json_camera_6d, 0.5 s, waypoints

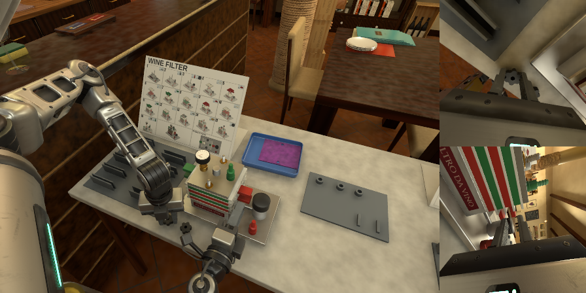R 51 166 641, 41 -64 65, -1 -72 -69, 21. L -151 214 719, 2 72 70, 99 -8 6, 30. Base. Camera 662, -1 -72 -70
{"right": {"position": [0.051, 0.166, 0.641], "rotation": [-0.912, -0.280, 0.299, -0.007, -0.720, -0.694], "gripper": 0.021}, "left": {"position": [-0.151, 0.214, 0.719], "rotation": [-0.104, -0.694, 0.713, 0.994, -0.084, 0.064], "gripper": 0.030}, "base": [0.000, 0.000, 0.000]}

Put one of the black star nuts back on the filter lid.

{"right": {"position": [0.051, 0.166, 0.641], "rotation": [-0.912, -0.280, 0.299, -0.007, -0.720, -0.694], "gripper": 0.021}, "left": {"position": [-0.148, 0.192, 0.698], "rotation": [-0.117, -0.689, 0.715, 0.993, -0.092, 0.074], "gripper": 0.000}, "base": [0.000, 0.000, 0.000]}
